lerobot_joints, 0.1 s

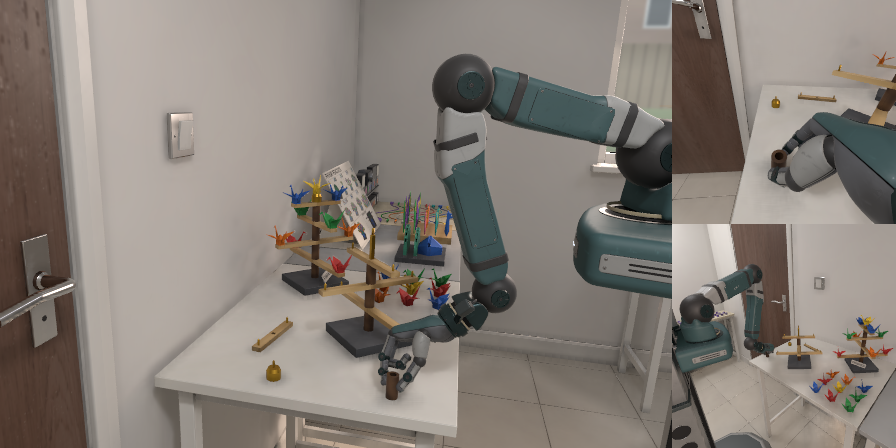R joints -30 67 133 -70 51, 403 236 31, 9 58 -81, 99 -15 0, 6, tips 15 32 124, 15 63 125, 6 44 72. Torso joints 715. Base. Camera 108 1005 506, 47 -85 -23, -87 -49 3
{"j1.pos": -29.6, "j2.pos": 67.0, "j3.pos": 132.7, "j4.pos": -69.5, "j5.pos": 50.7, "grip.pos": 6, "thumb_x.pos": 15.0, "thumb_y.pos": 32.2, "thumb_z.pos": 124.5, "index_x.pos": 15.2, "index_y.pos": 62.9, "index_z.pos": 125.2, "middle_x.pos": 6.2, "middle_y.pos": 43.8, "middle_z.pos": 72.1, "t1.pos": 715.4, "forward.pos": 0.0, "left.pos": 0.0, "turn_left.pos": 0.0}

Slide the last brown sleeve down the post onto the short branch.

{"j1.pos": -29.5, "j2.pos": 64.8, "j3.pos": 134.1, "j4.pos": -68.8, "j5.pos": 50.7, "grip.pos": 0, "thumb_x.pos": 16.0, "thumb_y.pos": 42.0, "thumb_z.pos": 121.6, "index_x.pos": 16.3, "index_y.pos": 54.7, "index_z.pos": 122.8, "middle_x.pos": 6.2, "middle_y.pos": 43.8, "middle_z.pos": 69.2, "t1.pos": 715.6, "forward.pos": -0.2, "left.pos": 0.0, "turn_left.pos": 0.0}
